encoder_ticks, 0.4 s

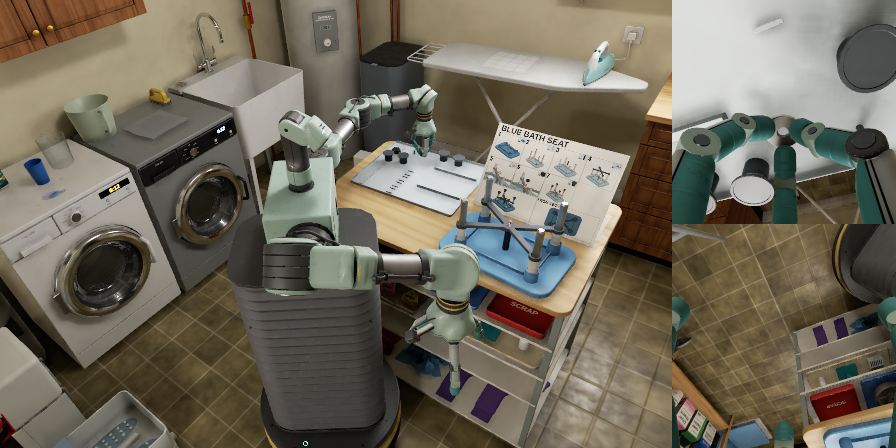R joints 3 134 -6 110 -75 89 74, 334 -455 1112, 0 0 -100, 0 100 0, 142, tips 0 -82 147, 71 41 147, -71 41 147. L joints 90 72 -93 55 -121 105 103, 438 670 901, 0 0 -100, -90 44 0, 15, tips 0 13 146, 15 -8 146, -14 -7 146. Torso joints 330. Base. Camera 188 -1056 1952, -6 78 -63, 100 1 -9
2079,3569,1975,3299,1199,3057,2894,142,0,-82,147,71,41,147,-71,41,147,3073,2872,984,2672,670,3245,3223,15,0,13,146,15,-8,146,-14,-7,146,330,0,0,2048

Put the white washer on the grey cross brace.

2079,3568,1975,3299,1199,3057,2894,142,0,-82,147,71,41,147,-71,41,147,3153,2847,995,2870,597,3366,3385,0,0,6,143,5,-3,141,-4,-2,141,330,0,0,2048
